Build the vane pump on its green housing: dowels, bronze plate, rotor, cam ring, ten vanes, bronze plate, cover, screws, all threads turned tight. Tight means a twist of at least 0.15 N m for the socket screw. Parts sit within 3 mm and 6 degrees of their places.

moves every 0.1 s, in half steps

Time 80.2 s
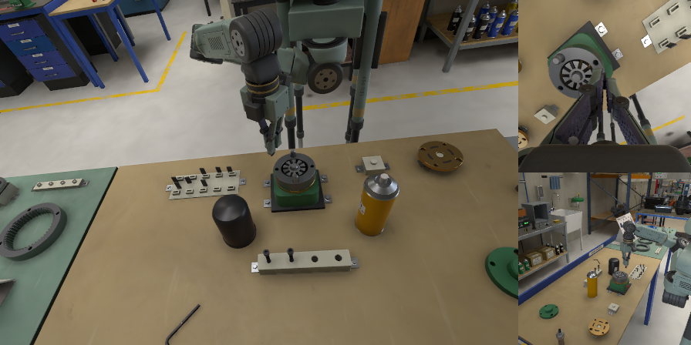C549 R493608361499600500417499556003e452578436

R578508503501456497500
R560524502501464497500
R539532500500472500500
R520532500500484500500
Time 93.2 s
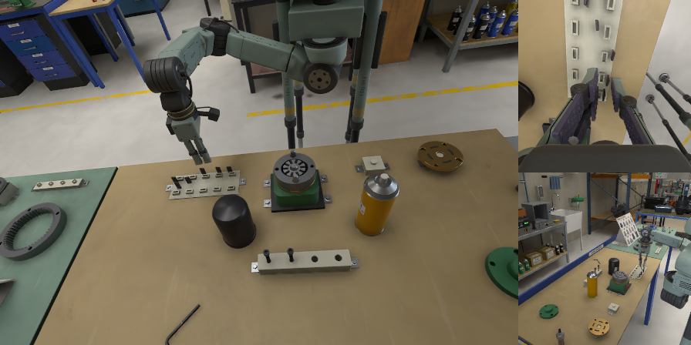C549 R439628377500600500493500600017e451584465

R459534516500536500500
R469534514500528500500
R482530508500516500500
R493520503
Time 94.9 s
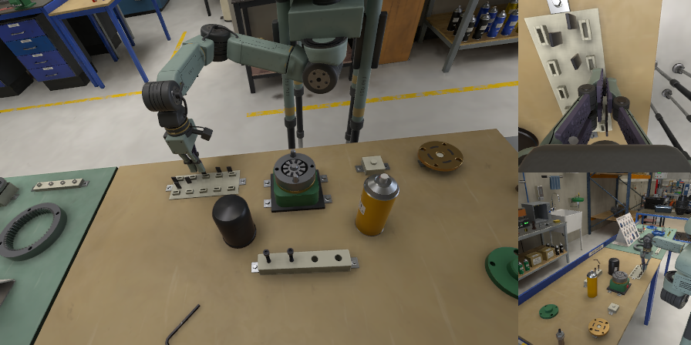C549 R431641380500600500513500599004e450590468

hold
hold
hold
R500496500
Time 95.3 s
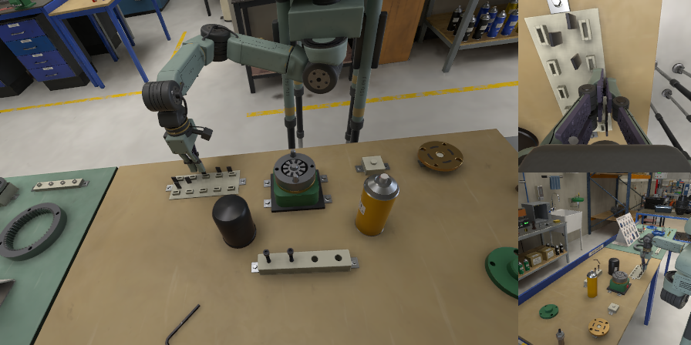C549 R431641380500600500513500599003e450590468

R500484500
R505468498
R518454492
R537446486500498500500
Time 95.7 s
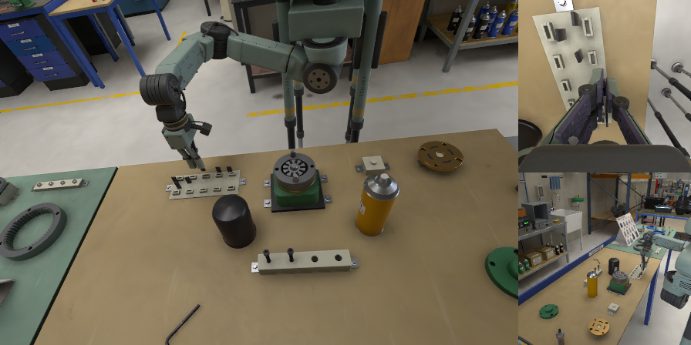C549 R433636380500600500513500599003e451587467

R560440478500496500500
R580438469500494500500
R595444463500494500500
R605448460500494500500e498484455
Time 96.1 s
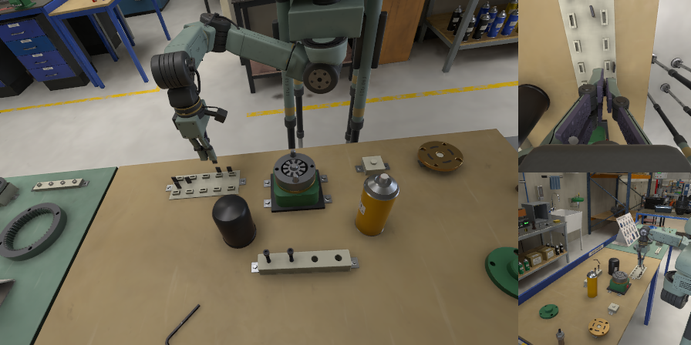C549 R448623374500600500509500600003e453579462

R606456462500494500500e495490450
R609460461501494497500e496492441
R610464458501494497500e499488433
R610472458499494498500e502488429
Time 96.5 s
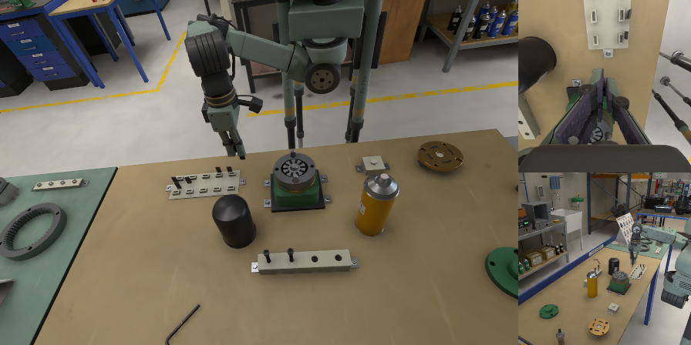C549 R471615365500600500505500600003e452577450

R607482460499494498500e507482431
R594492465
R577506473500496500500
R557516480
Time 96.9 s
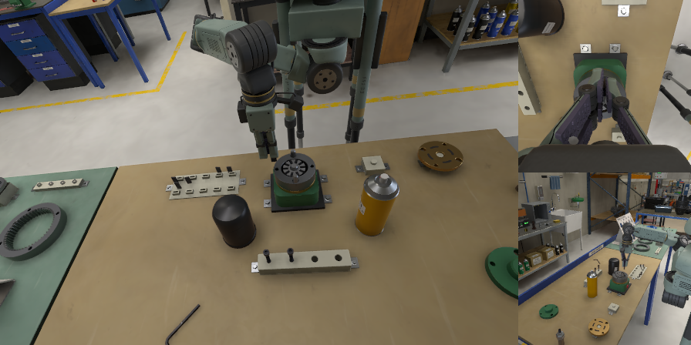C549 R490612358499600500502500600003e454573438

R534522487499498498500
R513518494
R504512498
hold
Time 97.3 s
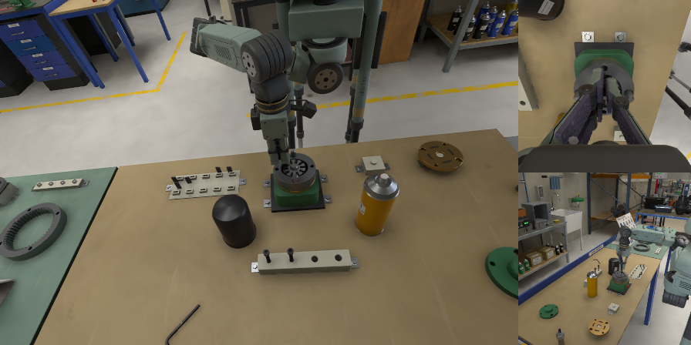C549 R495616356500600500501500600003e454574435

hold
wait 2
R500506500
R500510500
R500512500
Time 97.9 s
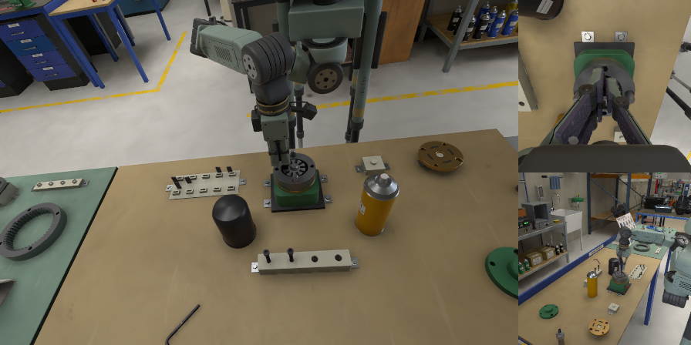C549 R495617356500600500501500600003e454574435

R500512500
R500512500500502500500
R500512500
R500512500
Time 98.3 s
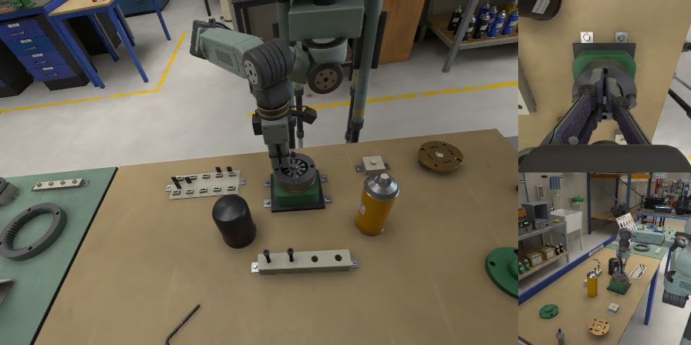C549 R495620356500600500502500600003e453575435

R500512500
R500512500
R500512500
R500508500
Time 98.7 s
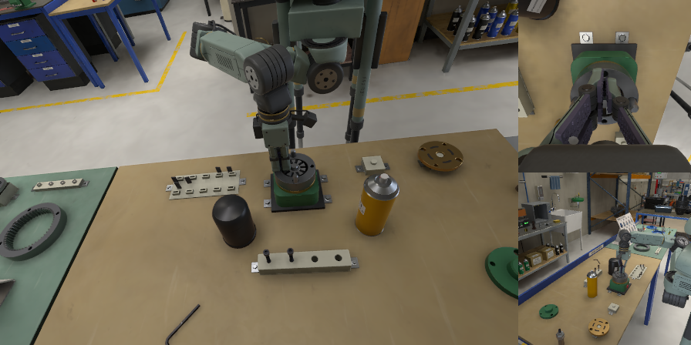C549 R495622356500600500502500600003e453576435

hold
hold
R500500500500500500510
R500500500500500500507
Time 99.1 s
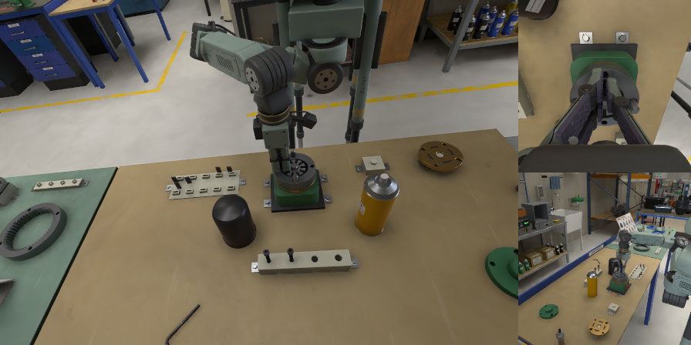C549 R495623356500600500502500600006e453576435

hold
hold
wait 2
R500496500
R500484500
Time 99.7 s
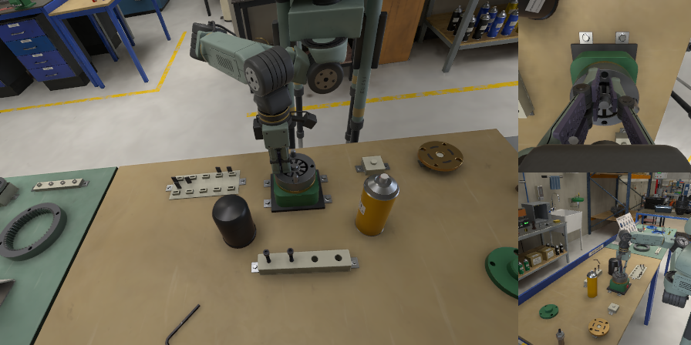C549 R495622356500600500502500600013e453576435

R496470502500500500504
R484464507500502500500
R464468518500504500500
R437480530500506500500
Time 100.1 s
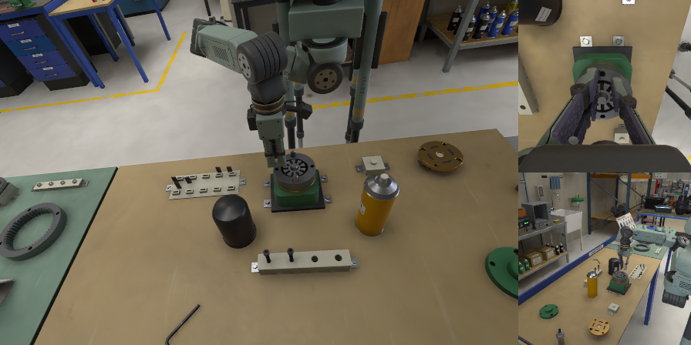C549 R492616358500600500503500600017e453575437

R416494537500508500500
R396510546500510500500e489524575
R388524549501512502500
R389534551501512502500
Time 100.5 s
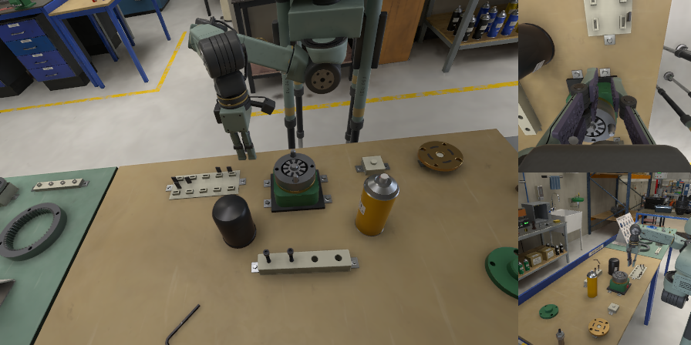C549 R472617367500600500510500600017e451580452

R393542549501512502500
R400550546500510500500
R408556540500510500500e501530552
R432556530501508502500e510502542
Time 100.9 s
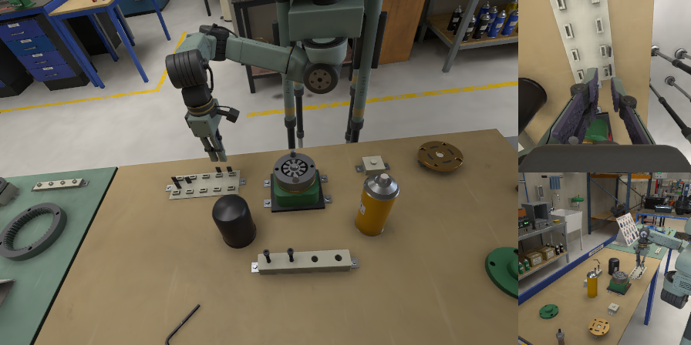C549 R451627376501600499517500598017e450588464

R453550523501506502500e509496531
R473540512e504504518
R487528506
R498514501
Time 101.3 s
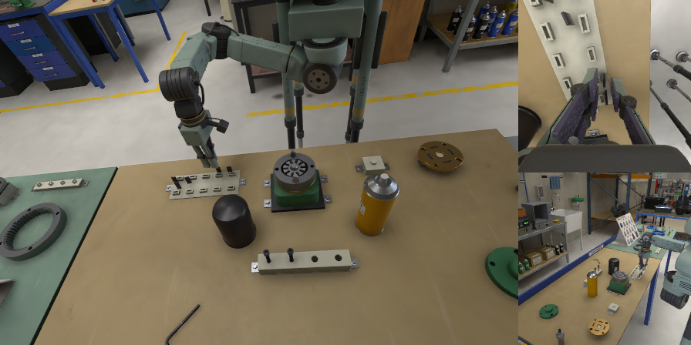C549 R444636380500600500520500598017e451589469

hold
hold
R499510498
R499520498500496500500
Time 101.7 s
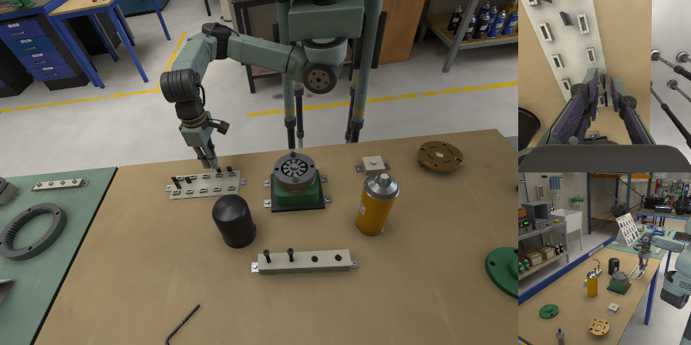C549 R444637380500600500520500598017e451589469

R502526499
R502522499500498500483
R500514500
hold
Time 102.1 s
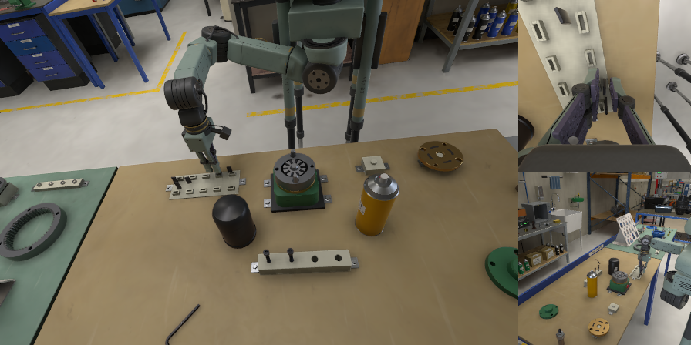C549 R444641380500600500518500598011e450592469

hold
hold
hold
hold
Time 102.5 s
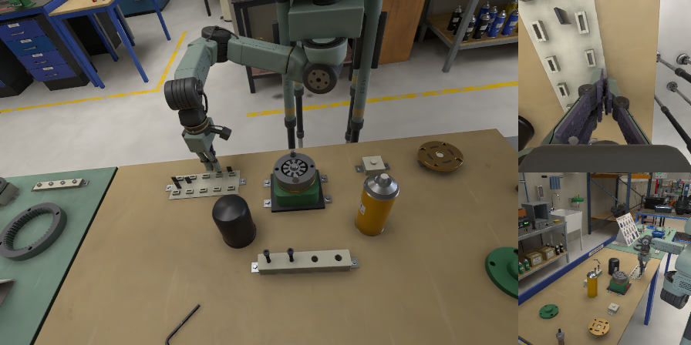C549 R444641380500600500518500598003e450592469

hold
R500496500
R500484500
R502468499500498500500
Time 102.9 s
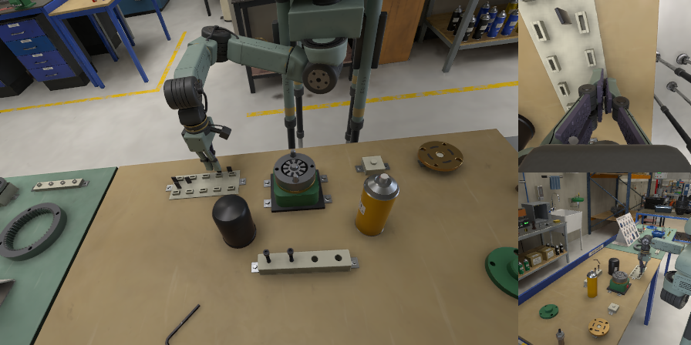C549 R444640380500600500518500598003e450591469

R512450493500492500500
R528438485500482500500
R553430472500470500500
R573430462502464499500
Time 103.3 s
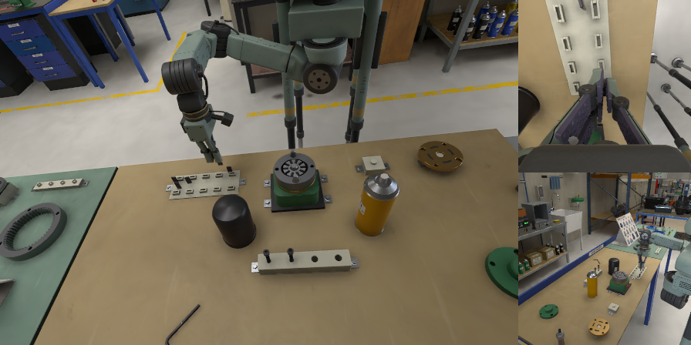C549 R450628377500600500507500600003e451586465

R593432448502458499500
R604442443500454500500
R613450439500452500500
R612460442500454500500e508470414
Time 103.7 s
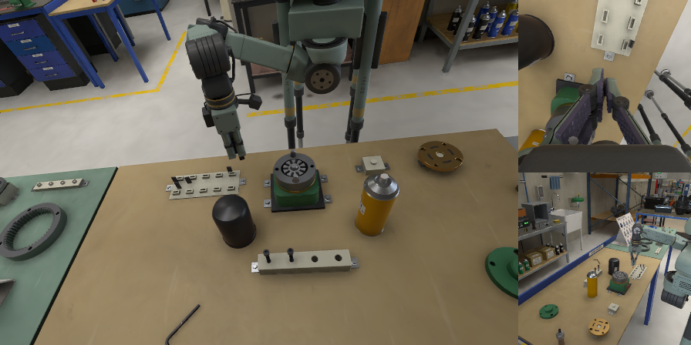C549 R470616365499600500475500597003e451579450

R608470442499456498500e512474412
R601482447499460498500e514482417
R581500456499468498500e511494430
R565514465499474498500
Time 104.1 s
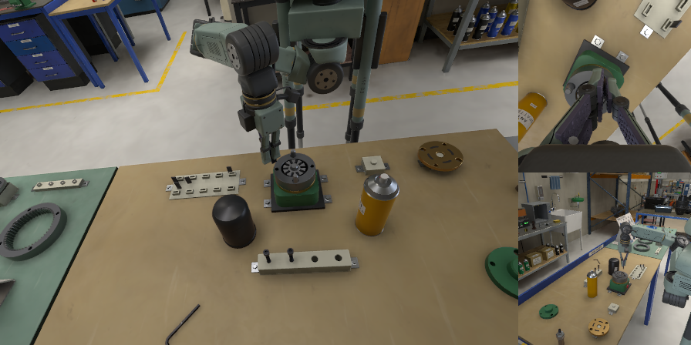C549 R491612354499600500448499586003e454575433

R539524479499486498500
R518524490499494498500
R505516498500498500500
hold
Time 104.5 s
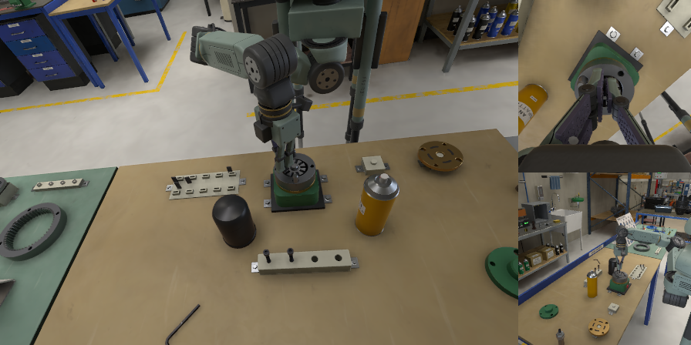C549 R496616351500600500442500582003e454576428

R500500500500500500500
hold
hold
R500506500
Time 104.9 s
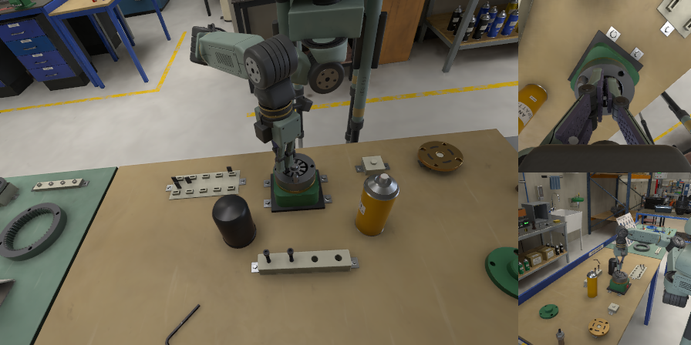C549 R496616351500600500442500582003e454576428

R500510500
R500512500
R498512501
R498512501
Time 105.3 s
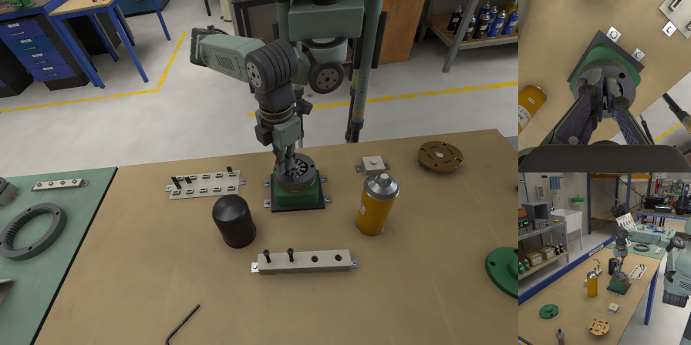C549 R496618351500600500442500582003e453577428

R500512500
R500512500
R501512502
R501512502
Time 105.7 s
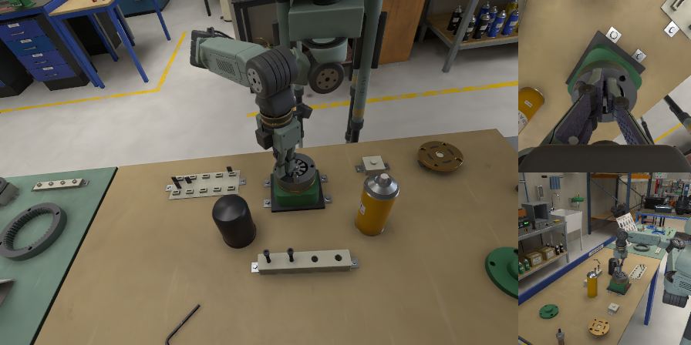C549 R496621352500600500442500582003e453578428

R500512500
R500510500
hold
hold
